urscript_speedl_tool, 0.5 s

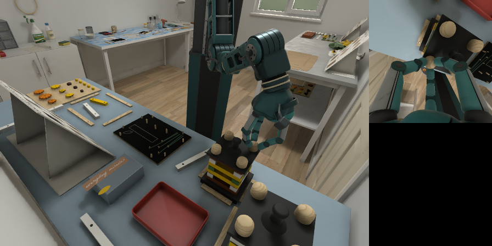R 207 342 397, -13 99 -2, -74 -8 67, 18, tips 0 -17 152, 15 9 153, -15 9 153. Base. Camera 501, 2 58 81, 100 -3 0

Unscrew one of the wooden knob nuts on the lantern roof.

speedl(in_tool([0.000, 0.000, -0.013, 0.01, 0.00, -1.45]), a=5)
rq_move(252)
set_thumb([0.000, 0.009, -0.001])
set_index([-0.008, -0.006, -0.004])
set_middle([0.013, -0.009, -0.008])
set_base([0.000, 0.000, 0.000])
